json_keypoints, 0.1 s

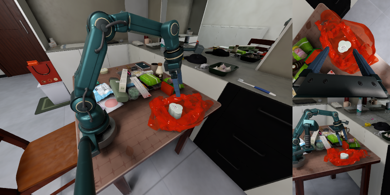R 375 -86 175, 30 -15 -94, -78 -61 -15, 80. Camera 46 -327 419, 42 66 -62, 85 -53 0
{"arm": {"points": [339.0, -68.1, 288.1, 414.3, -55.7, 182.9, 336.7, -116.8, 167.6]}}

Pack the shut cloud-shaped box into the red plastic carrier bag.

{"arm": {"points": [337.5, -68.7, 295.3, 413.5, -54.7, 190.8, 336.3, -116.0, 174.2]}}
